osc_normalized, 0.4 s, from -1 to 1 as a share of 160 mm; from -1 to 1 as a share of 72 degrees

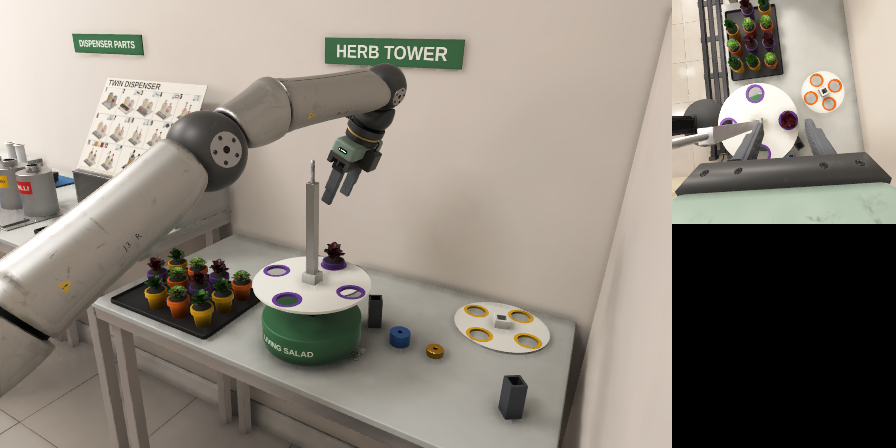R 718 -46 291, 1 39 -92, 100 -4 -1, 59. Base. Camera -58 -470 560, 82 45 -35, 49 -87 2

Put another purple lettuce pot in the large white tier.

[-0.149, 0.482, 0.378, -0.034, 0.009, -0.123, -0.06, 0.000, 0.000, 0.000]
